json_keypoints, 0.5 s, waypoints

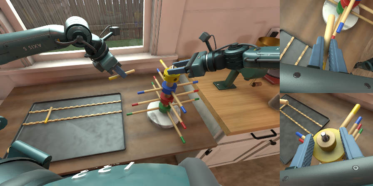R 572 59 318, 16 85 -50, 98 -19 0, 46. L 468 240 316, 41 -33 -85, -63 -78 0, 11. Base. Head 21 45. Camera 105 29 621, 66 25 -71, 36 -93 0
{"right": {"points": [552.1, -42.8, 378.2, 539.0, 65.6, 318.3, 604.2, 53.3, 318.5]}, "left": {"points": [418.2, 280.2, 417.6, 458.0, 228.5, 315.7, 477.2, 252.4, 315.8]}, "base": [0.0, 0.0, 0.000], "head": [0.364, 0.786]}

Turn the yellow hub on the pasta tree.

{"right": {"points": [558.1, -43.5, 378.4, 551.1, 62.1, 318.7, 589.4, 57.6, 318.7]}, "left": {"points": [462.8, 201.2, 406.6, 493.3, 145.6, 304.2, 509.1, 157.8, 304.2]}, "base": [0.0, -0.1, 0.000], "head": [0.361, 0.785]}
